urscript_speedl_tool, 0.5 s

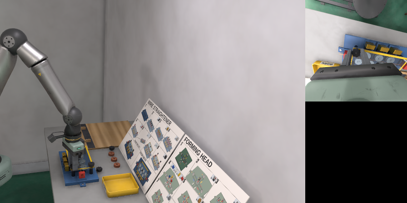R -284 749 1240, 0 100 0, -61 0 80, 27. Base. Camera 807, 2 33 94, 100 -7 0

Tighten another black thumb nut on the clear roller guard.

speedl(in_tool([0.000, 0.000, -0.001, 0.01, 0.01, 0.04]), a=5)
rq_move(158)
set_base([0.000, 0.000, 0.000])
